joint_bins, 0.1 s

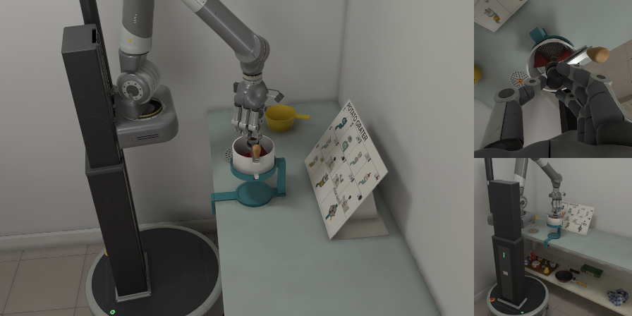R joints 23 4 -5 129 -15 56 90, 395 -180 280, -1 0 -100, -68 -73 0, 27, tips 0 -23 175, 30 15 176, 0 27 179, -30 16 177. Torso joints 783. Base. Camera 63 -1554 1212, 16 79 -60, 97 -22 -3

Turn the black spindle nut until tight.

126 127 126 129 129 126 167 20 128 128 128 128 128 128 128 128 128 128 128 128 128 128 128 128
